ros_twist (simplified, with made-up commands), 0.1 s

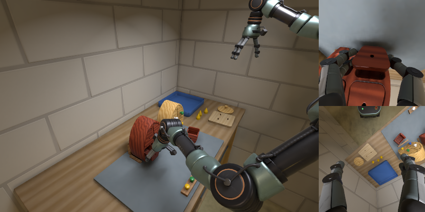R 622 19 1349, 0 0 -100, 0 100 0, 126, tips 0 -75 146, 12 74 147, -12 74 147. L 514 561 926, 39 20 -90, -57 82 -7, 69, tips 0 44 145, 12 -42 147, -12 -43 147. Base. Camera -72 736 1520, 83 -29 -47, -32 -95 1

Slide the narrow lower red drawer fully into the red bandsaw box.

right_twist: {linear: {x: 0.000, y: 0.000, z: 0.000}, angular: {x: 0.00, y: 0.00, z: 0.00}}
right_gripper: {position: 0.126}
right_thumb: {thumb_x: 0.000, thumb_y: 0.000, thumb_z: 0.000}
right_index: {index_x: 0.000, index_y: 0.000, index_z: 0.000}
right_middle: {middle_x: 0.000, middle_y: 0.000, middle_z: 0.000}
left_twist: {linear: {x: -0.043, y: -0.029, z: 0.001}, angular: {x: 0.00, y: 0.00, z: 0.00}}
left_gripper: {position: 0.069}
left_thumb: {thumb_x: 0.000, thumb_y: 0.000, thumb_z: 0.000}
left_index: {index_x: 0.000, index_y: 0.000, index_z: 0.000}
left_middle: {middle_x: 0.000, middle_y: 0.000, middle_z: 0.000}
cmd_vel: {linear: {x: 0.000, y: 0.000}, angular: {z: 0.00}}
